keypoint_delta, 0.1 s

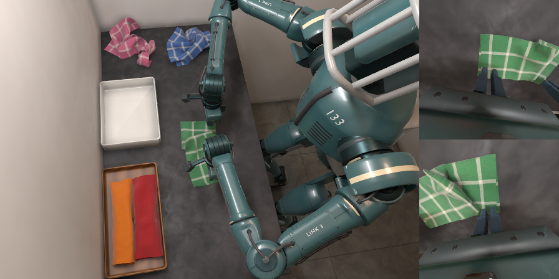R 61 1020 539, 0 100 -6, -16 6 98, 7. L 70 990 349, 2 100 6, -16 -6 99, 10. Camera 1063, 5 91 42, 100 -6 0

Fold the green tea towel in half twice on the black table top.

R497506500502501506504501495 L512515502495500500495500500
